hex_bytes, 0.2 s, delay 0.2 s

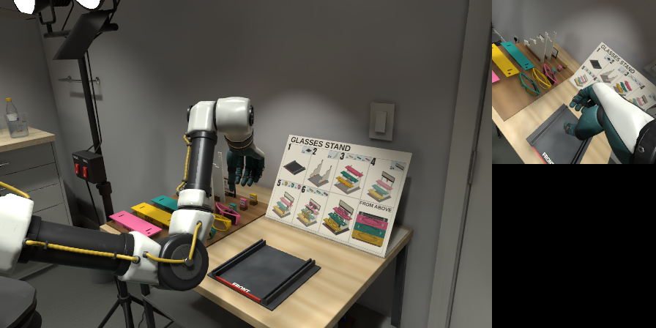R -41 335 867, -19 98 4, 37 3 93, 31, tips 15 23 124, 21 69 126, 4 69 125, -12 70 122, -28 72 109. Base. Camera 582, -2 31 95, 100 5 0

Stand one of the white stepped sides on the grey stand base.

7ED7DB7F57F88057FEAEA80080080080080080080080080080080080080080080086884B823
